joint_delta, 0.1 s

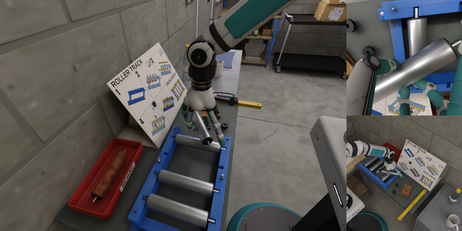R joints 4 15 117 0 47 -34, 514 -30 112, 0 -1 -100, 86 51 0, 35, tips 0 -26 146, 111 -36 130, 14 21 145, -14 22 146, -112 -37 129. Torso joints 730. Base. Camera 425 426 527, 29 -72 -63, -94 -34 -5

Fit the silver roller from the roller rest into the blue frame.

R445497503505502321485t500522488i500500500m495483491r504484493l500500500 B500500500
